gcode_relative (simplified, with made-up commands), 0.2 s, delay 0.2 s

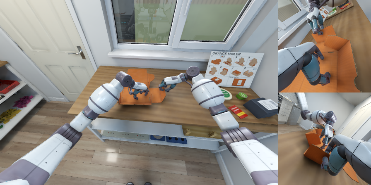R 698 -191 58, 1 38 -92, 2 92 38, 0, tips 25 45 133, 28 65 132, 9 56 79. L 670 -18 17, 0 -2 -100, -48 88 -2, 39, tips 24 -18 146, 22 -101 149, 8 -54 93. Base. Head 0 48. Camera 170 0 621, 67 0 -74, 0 -100 0

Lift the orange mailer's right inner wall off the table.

T1 G91 G1 X0.3 Y16.1 Z16.4 A-4.2 B0.2 C0.1 S0.0
T2 G91 G1 X0.0 Y0.0 Z0.0 A0.0 B0.0 C0.0 S41.9
T2 M100 (thumb) -1.2 2.1 1.4
